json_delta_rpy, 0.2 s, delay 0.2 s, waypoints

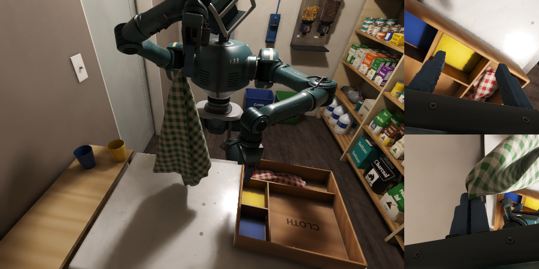R 517 -60 1346, 65 -2 -76, -75 -14 -64, 2. L 518 132 1011, -1 0 -100, -97 -26 1, 69. Base. Camera 1021 48 1535, -79 -10 -61, -15 99 2

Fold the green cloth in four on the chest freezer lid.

{"right": {"position": {"x": -48.8, "y": -8.4, "z": -19.4}, "rotation": {"roll": 0.2, "pitch": 4.5, "yaw": -0.5}, "grip": 0.00}, "left": {"position": {"x": 1.5, "y": -46.0, "z": -9.0}, "rotation": {"roll": -0.1, "pitch": -0.4, "yaw": 1.6}}, "base": {"forward": 0.6, "left": 0.0, "turn_left": 0.0}}
